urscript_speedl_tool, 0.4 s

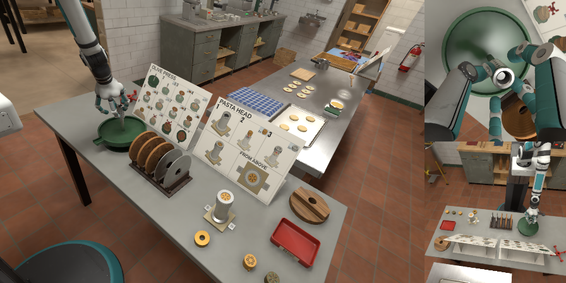R -336 552 841, 11 95 28, 79 9 -60, 44, tips 0 -14 149, 37 -12 147, 15 24 149, -29 40 147, -47 -15 147. Base. Camera 739, 9 63 77, 99 -14 0

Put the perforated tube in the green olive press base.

speedl(in_tool([0.004, -0.008, -0.012, 0.03, -0.03, 0.00]), a=5)
rq_move(207)
set_thumb([0.000, 0.000, 0.000])
set_index([0.000, 0.000, 0.000])
set_middle([0.000, 0.000, 0.000])
set_ring([0.000, 0.000, 0.000])
set_little([0.000, 0.000, 0.000])
set_base([0.000, 0.000, 0.000])
